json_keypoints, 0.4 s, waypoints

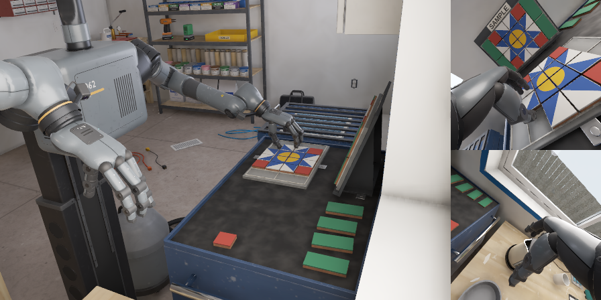R 418 -332 272, 0 0 -100, 100 0 0, 96, tips 17 -13 122, 29 106 123, 6 107 125, -18 107 121. L 452 447 35, 26 6 -96, -96 3 -26, 50, tips 16 -13 123, 27 -80 125, 6 -80 125, -13 -42 59. Base. Camera 845 -728 597, -43 80 -42, 89 45 -7
{"right": {"points": [418.5, -332.3, 391.7, 359.9, -332.5, 271.9, 475.9, -332.3, 271.4], "thumb": [16.9, -12.7, 121.9], "index": [29.1, 106.0, 123.5], "middle": [5.6, 107.0, 124.6], "ring": [-18.0, 106.8, 121.1]}, "left": {"points": [420.8, 440.5, 151.0, 418.8, 448.1, 26.3, 486.0, 446.1, 44.6], "thumb": [16.1, -13.5, 123.4], "index": [26.5, -79.6, 125.1], "middle": [5.6, -79.8, 125.4], "ring": [-13.4, -41.7, 58.5]}, "base": [0.0, 0.0, 0.000]}

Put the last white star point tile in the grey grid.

{"right": {"points": [418.1, -332.3, 391.6, 360.0, -332.3, 271.7, 476.0, -332.2, 271.6], "thumb": [16.8, -12.7, 121.9]}, "left": {"points": [421.4, 440.3, 154.3, 412.4, 448.6, 28.2, 491.3, 446.8, 48.8], "thumb": [17.4, -4.1, 123.5], "index": [27.1, -82.8, 125.1], "middle": [5.6, -82.9, 124.8], "ring": [-13.2, -40.4, 66.3]}}
